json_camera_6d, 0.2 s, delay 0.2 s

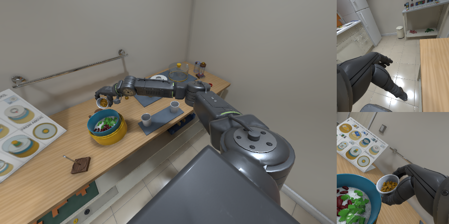R -337 -53 591, -47 59 66, -85 -51 -14, 50, tips 13 7 105, 20 70 105, 6 70 105, -9 36 47, -18 35 43. L -461 357 269, -39 49 78, 24 -76 60, 81, tips 13 10 103, 18 -89 104, 3 -90 105, -11 -90 102, -24 -88 86. Base. Head -40 49. Camera 590, 0 -66 -75
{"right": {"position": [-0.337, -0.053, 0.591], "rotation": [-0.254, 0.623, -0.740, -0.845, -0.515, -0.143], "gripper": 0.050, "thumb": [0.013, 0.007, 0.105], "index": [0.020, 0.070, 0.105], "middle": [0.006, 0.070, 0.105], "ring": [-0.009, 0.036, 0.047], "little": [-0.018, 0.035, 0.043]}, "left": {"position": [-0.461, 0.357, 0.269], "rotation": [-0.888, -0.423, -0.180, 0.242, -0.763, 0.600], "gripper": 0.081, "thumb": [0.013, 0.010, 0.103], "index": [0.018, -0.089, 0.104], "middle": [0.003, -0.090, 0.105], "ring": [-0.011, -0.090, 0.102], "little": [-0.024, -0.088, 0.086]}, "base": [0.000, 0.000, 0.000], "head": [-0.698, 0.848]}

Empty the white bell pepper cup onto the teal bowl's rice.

{"right": {"position": [-0.333, -0.045, 0.591], "rotation": [-0.266, 0.826, -0.497, -0.831, -0.458, -0.317], "gripper": 0.036, "thumb": [0.014, 0.029, 0.102], "index": [0.020, 0.060, 0.104], "middle": [0.005, 0.058, 0.103], "ring": [-0.009, 0.036, 0.047], "little": [-0.018, 0.035, 0.043]}, "left": {"position": [-0.461, 0.357, 0.268], "rotation": [-0.888, -0.423, -0.180, 0.242, -0.764, 0.599], "gripper": 0.081, "thumb": [0.013, 0.010, 0.103], "index": [0.018, -0.089, 0.104], "middle": [0.003, -0.089, 0.105], "ring": [-0.011, -0.090, 0.102], "little": [-0.024, -0.088, 0.086]}, "base": [0.000, 0.000, 0.000], "head": [-0.698, 0.848]}
